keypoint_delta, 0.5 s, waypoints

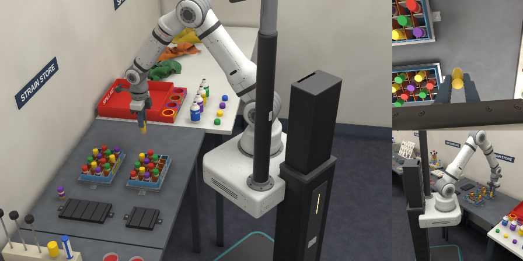R -257 1047 1577, -1 100 1, 22 -1 98, 20. Base. Camera 1190, -2 57 82, 100 4 0

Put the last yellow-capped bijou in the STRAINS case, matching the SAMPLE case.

R569516355503501507499501491
